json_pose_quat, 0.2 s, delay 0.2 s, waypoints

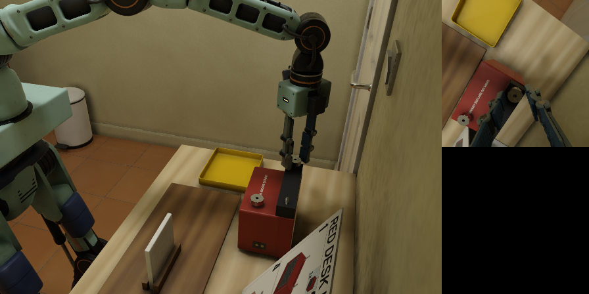R 699 144 175, 0 0 -100, 67 74 0, 40. Base. Camera 745 -616 660, -24 81 -53, 96 29 0
{"arm": {"position": [0.699, 0.144, 0.175], "rotation": [0.002, 0.361, 0.932, 0.000], "gripper": 0.040}, "base": [0.000, 0.000, 0.000]}

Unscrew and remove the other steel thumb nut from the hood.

{"arm": {"position": [0.698, 0.144, 0.174], "rotation": [0.002, 0.712, 0.702, -0.001]}}
